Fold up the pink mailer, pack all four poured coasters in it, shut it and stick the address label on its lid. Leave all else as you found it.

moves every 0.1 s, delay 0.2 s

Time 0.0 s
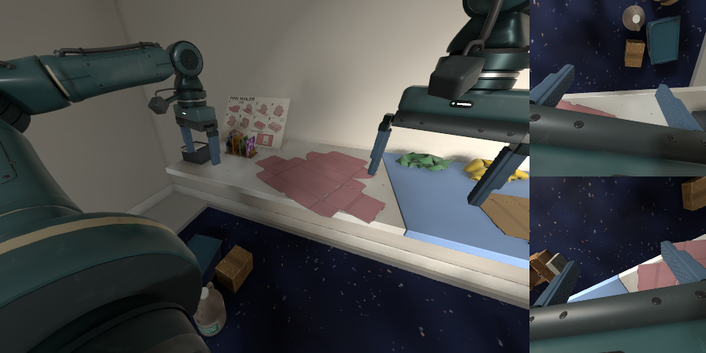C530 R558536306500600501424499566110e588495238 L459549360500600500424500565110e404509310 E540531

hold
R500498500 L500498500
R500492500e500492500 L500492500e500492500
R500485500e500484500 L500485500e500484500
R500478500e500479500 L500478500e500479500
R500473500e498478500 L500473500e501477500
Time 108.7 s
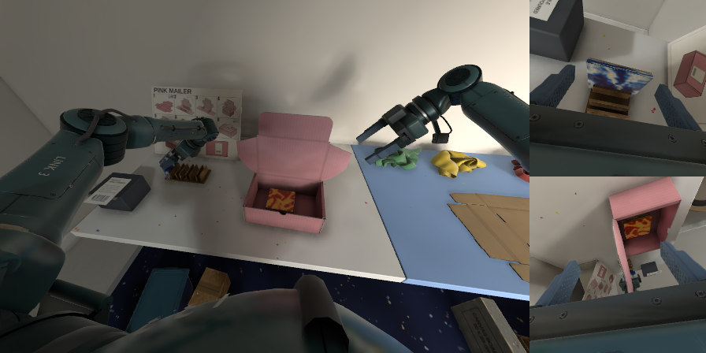C542 R571570355439579509479495402108e610544278 L405603390419559509511500599109e424541322 E513542

L491507501
hold
hold
hold
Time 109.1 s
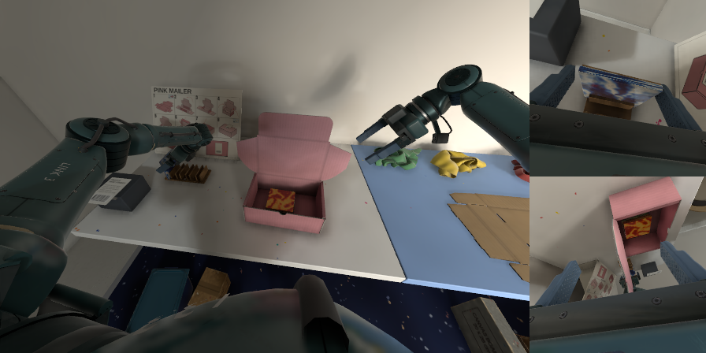C542 R571570355439579509479495402108e610544278 L400608391420559508511500599109e423545321 E513542

hold
L500500500500500500474
hold
hold
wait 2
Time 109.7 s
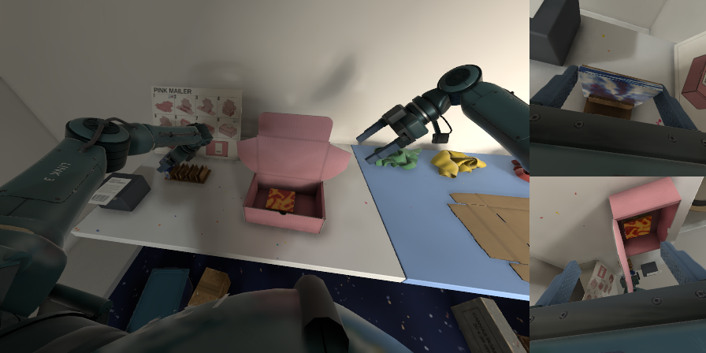C542 R571570355439579509479495402108e610544278 L400608391420559509511500599096e423545321 E513542

hold
L500499500
L500493500500500500490
L500484500
L500472500
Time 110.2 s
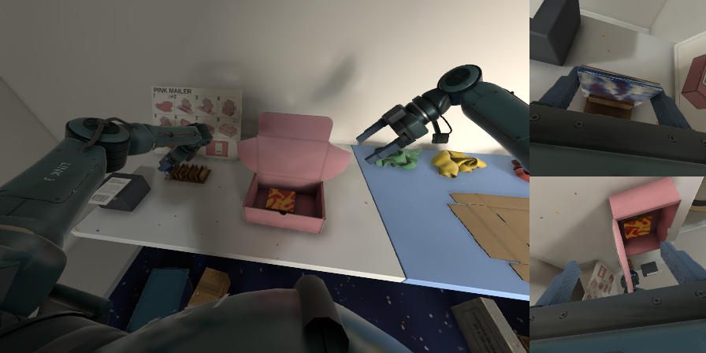C542 R571570355439579509479495402108e610544278 L400608391420559508511500599090e423545321 E513542

L500462499e492477498
L504458496502498499500e491473496
L510461491503496497500
L518475485506493493500
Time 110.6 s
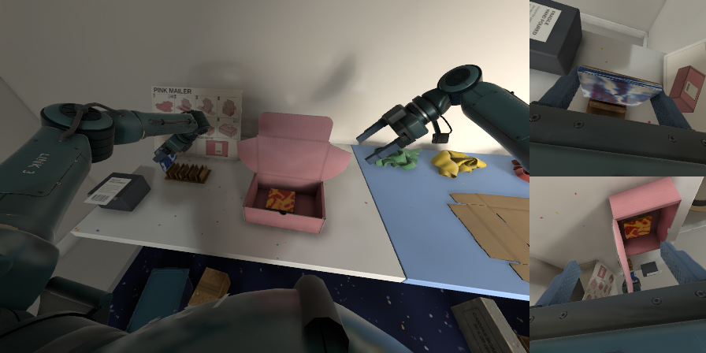C542 R571570355439579509479495402108e610544278 L400595391420559509510500599090e420538320 E513542

L525489480508490489500
L529497478508489488500
L531498478509489487500
L531498478509489487500
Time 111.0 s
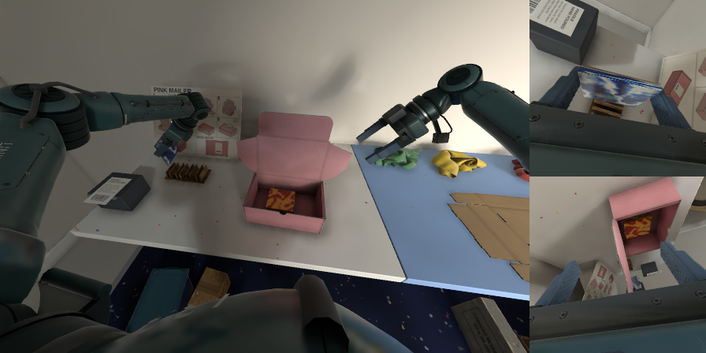C542 R571570355439579509479495402108e610544278 L409586384427568506499489599090e415530318 E513542

L531498478509489487500e491494495
L530499478509488488500
L531499478509488487500
L531498479509489487500
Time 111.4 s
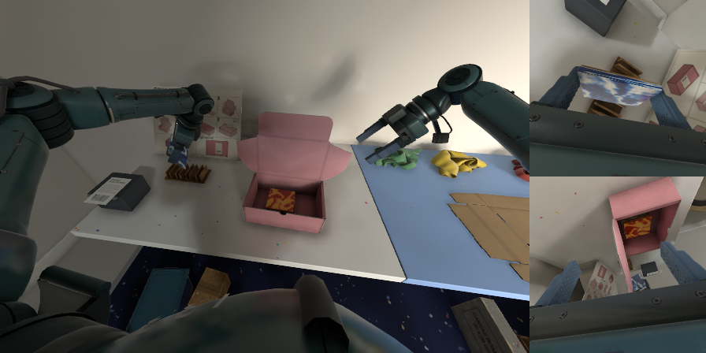C542 R571570355439579509479495402108e610544278 L423585375440580506480478595089e410528315 E513542

L531498479509489487500
L532499479508489487500
L533500480508489487500
L533500481509489487500e496499497
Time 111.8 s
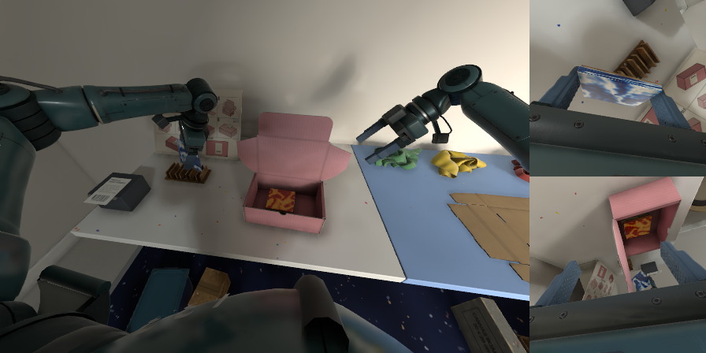C542 R571570355439579509479495402108e610544278 L436584366454589508460471587089e406528313 E513542

L534501482509489487500e498497498
L535502483509490487500
L537503484509490487500
L537505485509489487500
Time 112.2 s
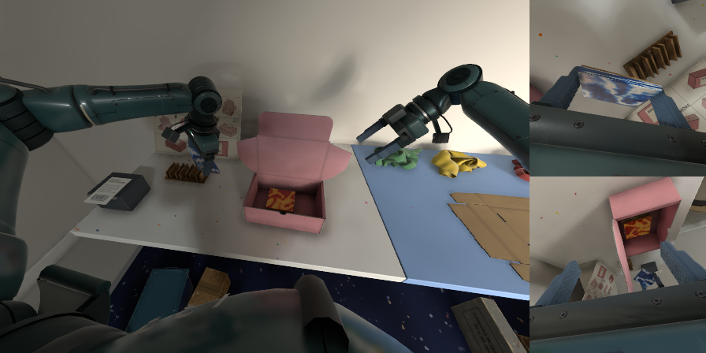C542 R571570355439579509479495402108e610544278 L451584358469594514441469574089e404528312 E513542

L539506487509489487500
L540507488509489487500
L541508488509489487500
L542509489509490487500e515504509
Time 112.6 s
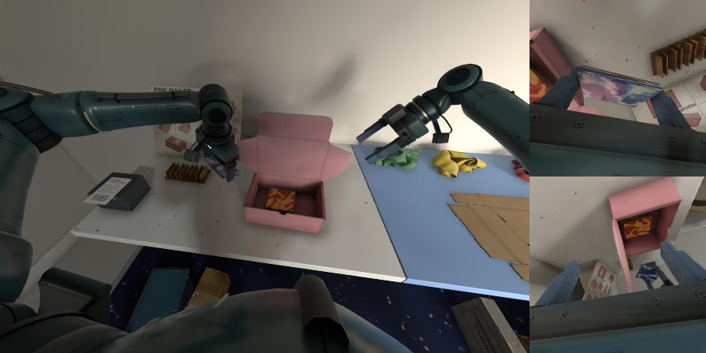C542 R571570355439579509479495402108e610544278 L467587352484596524425473560089e406529313 E513542

L542509490509490487500e519503510
L542509490509489487500
L542509489509489486500
L542509489509489486500
